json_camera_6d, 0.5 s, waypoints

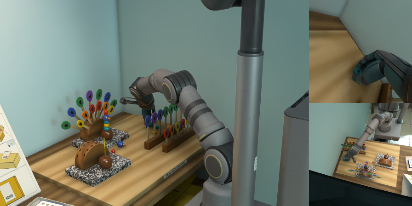R -23 84 1726, 2 94 35, 36 -33 87, 20, tips 13 23 104, 18 55 105, 3 56 105. Base. Camera 717, -2 -94 -35
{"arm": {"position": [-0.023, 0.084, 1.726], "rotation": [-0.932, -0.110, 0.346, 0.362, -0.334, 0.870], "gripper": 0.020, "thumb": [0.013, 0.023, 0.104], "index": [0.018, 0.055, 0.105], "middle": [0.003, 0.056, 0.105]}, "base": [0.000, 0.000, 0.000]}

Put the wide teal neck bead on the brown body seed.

{"arm": {"position": [-0.039, 0.060, 1.680], "rotation": [-0.932, -0.110, 0.345, 0.362, -0.335, 0.870], "gripper": 0.005, "thumb": [0.013, 0.029, 0.103], "index": [0.018, 0.050, 0.104], "middle": [0.003, 0.055, 0.104]}, "base": [0.000, 0.000, 0.000]}
